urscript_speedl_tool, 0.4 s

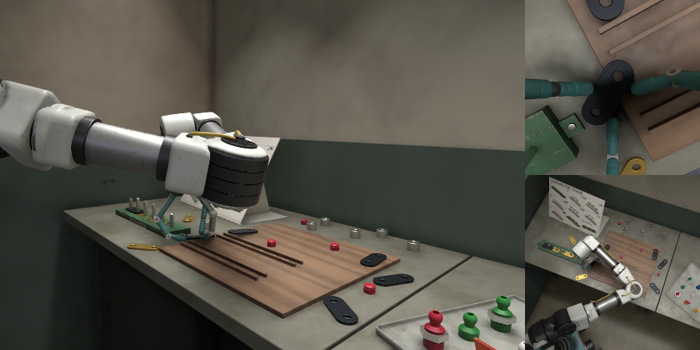R -153 296 879, 18 98 -1, -24 4 -97, 47, tips 0 -30 167, 26 15 168, -26 15 167. Base. Camera 285, 0 13 99, 100 -2 0

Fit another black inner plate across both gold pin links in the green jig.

speedl(in_tool([0.000, 0.000, 0.001, 0.00, 0.00, 0.00]), a=5)
rq_move(200)
set_thumb([0.000, 0.009, 0.000])
set_index([-0.009, -0.006, -0.003])
set_middle([0.009, -0.008, -0.002])
set_base([0.000, 0.000, 0.000])
